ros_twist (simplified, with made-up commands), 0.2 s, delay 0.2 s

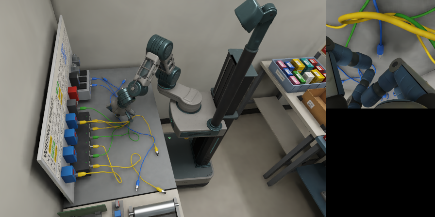R 488 22 887, 22 -36 -91, 94 -18 30, 43, tips 0 -31 128, -24 0 98, 0 31 157, -30 0 158. Base. Camera 414 835 1916, -15 -62 -77, -99 12 10

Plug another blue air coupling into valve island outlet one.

twist: {linear: {x: 0.012, y: -0.023, z: -0.072}, angular: {x: 0.00, y: 0.00, z: -0.13}}
gripper: {position: 0.043}
thumb: {thumb_x: 0.000, thumb_y: 0.000, thumb_z: 0.000}
index: {index_x: 0.000, index_y: 0.000, index_z: 0.000}
middle: {middle_x: 0.000, middle_y: 0.000, middle_z: 0.000}
ring: {ring_x: 0.000, ring_y: 0.000, ring_z: 0.000}
cmd_vel: {linear: {x: 0.000, y: 0.000}, angular: {z: 0.00}}
